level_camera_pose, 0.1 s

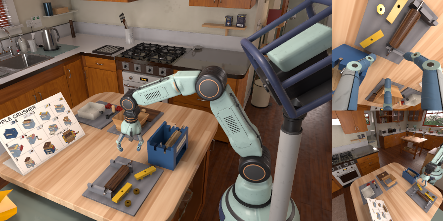R -173 741 964, -9 99 9, -91 -12 40, 77, tips 0 -39 153, 43 25 147, -43 26 147. Base. Camera 1845, -1 50 87, 100 1 0
R457685491491599509409488540077t500500500i500500500m500500500 B500500500

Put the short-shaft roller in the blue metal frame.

R447692481489599507409487540077t500501500m500500501
